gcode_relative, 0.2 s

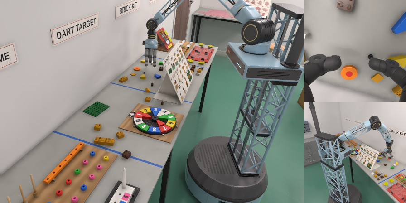R 644 -426 80, 1 5 -100, -3 100 5, 46, tips 0 -36 157, 30 122 160, 0 34 160, -30 125 157. Base. Camera 674 1365 826, -3 -85 -53, -100 0 6

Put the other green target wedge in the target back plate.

G91 G1 X-29.4 Y-43.0 Z0.1 A0.2 B-0.1 C-14.5 S46.6
